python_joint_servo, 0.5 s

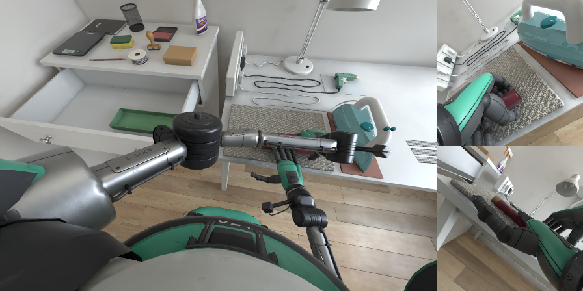R joints -35 8 -5 123 13 -14 -12, 365 -158 -21, 47 9 -87, 86 18 48, 96, tips 118 39 41, 27 146 94, 4 154 101, -18 146 96, -40 123 85. L joints 67 -21 -93 60 25 -75 91, 428 -273 36, -3 -11 -99, -100 4 3, 44, tips 15 -17 124, 21 -76 125, 4 -76 125, -12 -76 122, -28 -79 109. Torso joints 240. Base. Camera 125 13 534, 48 10 -87, 17 -99 -2
right.servo_j([-0.620, 0.132, -0.091, 2.155, 0.225, -0.250, -0.210])
right.gripper.move(0.096)
right.move_thumb(0.118, 0.039, 0.041)
right.move_index(0.027, 0.146, 0.094)
right.move_middle(0.004, 0.154, 0.101)
right.move_ring(-0.018, 0.146, 0.096)
right.move_little(-0.040, 0.123, 0.085)
left.servo_j([1.162, -0.374, -1.619, 1.047, 0.440, -1.305, 1.581])
left.gripper.move(0.044)
left.move_thumb(0.015, -0.017, 0.124)
left.move_index(0.021, -0.076, 0.125)
left.move_middle(0.004, -0.076, 0.125)
left.move_ring(-0.012, -0.076, 0.122)
left.move_little(-0.028, -0.079, 0.109)
torso.move(0.240)
base.move(0.000, 0.000, 0.000)

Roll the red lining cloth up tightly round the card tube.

right.servo_j([-0.606, 0.126, -0.090, 2.148, 0.223, -0.269, -0.209])
right.gripper.move(0.094)
right.move_index(0.027, 0.143, 0.097)
right.move_middle(0.004, 0.153, 0.102)
right.move_ring(-0.018, 0.145, 0.097)
left.servo_j([1.160, -0.375, -1.619, 1.046, 0.439, -1.306, 1.581])
left.move_middle(0.004, -0.077, 0.125)
left.move_ring(-0.012, -0.077, 0.122)
left.move_little(-0.028, -0.078, 0.109)
